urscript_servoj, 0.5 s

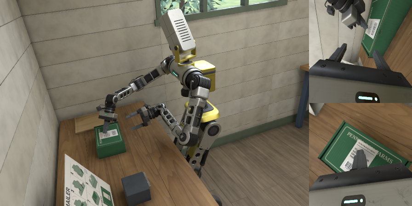R joints 62 13 -63 68 57 -59 -1, 609 19 103, 41 44 -80, 73 -68 0, 0. L joints 28 28 -72 124 -40 -85 -15, 446 70 151, 98 2 -21, -21 0 -98, 79. Torso joints 407. Base. Camera 556 1304 892, -19 -87 -45, -96 27 -10
servoj([1.0813, 0.2204, -1.1063, 1.1783, 1.0004, -1.0277, -0.0110]) # right
rq_move(255) # right
servoj([0.4913, 0.4840, -1.2572, 2.1686, -0.6922, -1.4770, -0.2658]) # left
rq_move(71) # left
set_torso([0.407])
set_base([0.000, 0.000, 0.0000])

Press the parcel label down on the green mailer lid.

servoj([1.0379, 0.2540, -1.1175, 1.2591, 0.9621, -1.0238, 0.0381]) # right
rq_move(254) # right
servoj([0.4825, 0.5016, -1.2560, 2.2006, -0.6988, -1.4899, -0.2718]) # left
rq_move(70) # left
